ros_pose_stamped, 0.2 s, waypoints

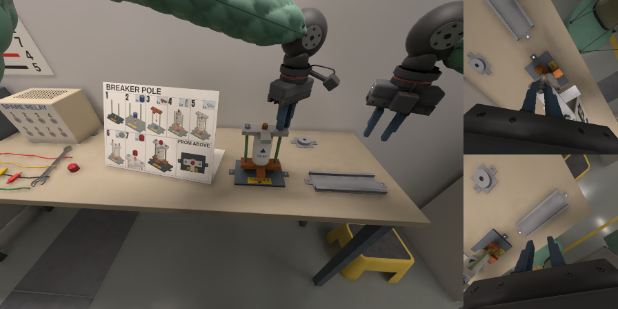R 476 -413 212, 0 0 -100, -57 -82 0, 27. L 556 -198 205, 0 1 -100, -51 86 0, 16. Camera 144 -14 454, 76 -7 -64, -9 -100 0
right_pose: {position: {x: 0.4764, y: -0.4135, z: 0.2124}, orientation: {x: -0.955, y: 0.297, z: -0.002, w: 0.000}}
right_gripper: {position: 0.0270}
left_pose: {position: {x: 0.5563, y: -0.1976, z: 0.2051}, orientation: {x: -0.266, y: 0.964, z: 0.003, w: 0.001}}
left_gripper: {position: 0.0160}

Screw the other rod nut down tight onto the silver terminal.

right_pose: {position: {x: 0.4763, y: -0.4135, z: 0.2122}, orientation: {x: -0.955, y: 0.297, z: -0.002, w: 0.000}}
left_pose: {position: {x: 0.5567, y: -0.1977, z: 0.2048}, orientation: {x: -0.025, y: 1.000, z: 0.001, w: -0.002}}
left_gripper: {position: 0.0000}
